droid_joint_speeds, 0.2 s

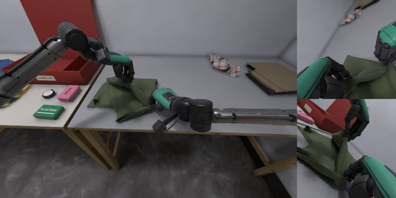R joints 106 52 -105 130 16 -48 81, 535 -25 30, 36 21 -91, 79 45 42, 0, tips 15 47 120, 22 60 126, 5 58 126, -13 51 122, -28 53 109. L joints 84 43 -52 102 73 -72 4, 603 90 109, 6 -5 -100, -69 72 -8, 0, tips 14 -50 120, 23 -59 126, 2 -59 126, -13 -52 122, -28 -53 110. Torso joints 113. Base. Head 0 27. Camera 227 0 381, 70 0 -71, 0 -100 0

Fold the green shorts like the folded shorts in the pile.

[-0.01, 0.00, 0.00, -0.01, -0.01, 0.01, 0.00, 1.00, 0.000, 0.000, 0.000, 0.000, 0.000, 0.000, 0.000, 0.000, 0.000, 0.000, 0.000, 0.000, 0.000, 0.000, 0.000, -0.15, 0.39, -0.03, 0.56, -0.23, 0.23, 0.59, 1.00, 0.000, 0.000, 0.000, 0.000, 0.000, 0.000, 0.000, 0.000, 0.000, 0.000, 0.000, 0.000, 0.000, 0.000, 0.000, 0.002, 0.000, 0.000, 0.00, 0.00, 0.00]
